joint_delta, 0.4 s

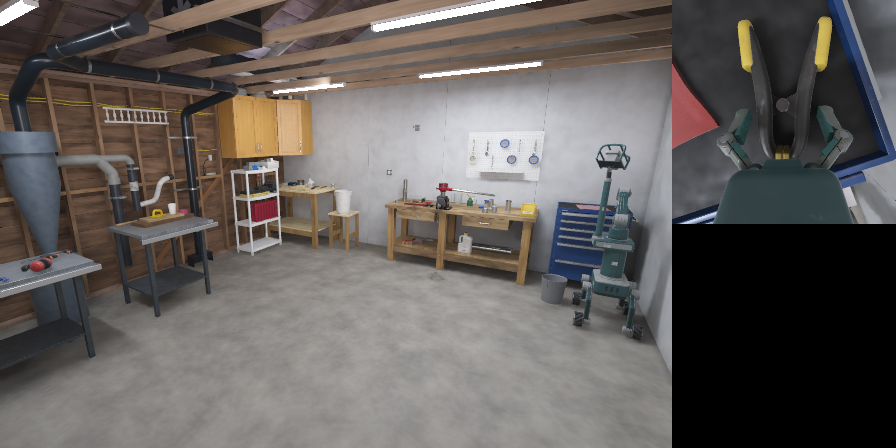R joints 4 47 65 -13 33 -156, 772 -82 139, 57 -17 -80, -33 -94 -4, 70. Base. Camera -4021 537 932, 82 53 -24, 54 -84 -1

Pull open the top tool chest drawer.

R498487485507529491494 B500500500
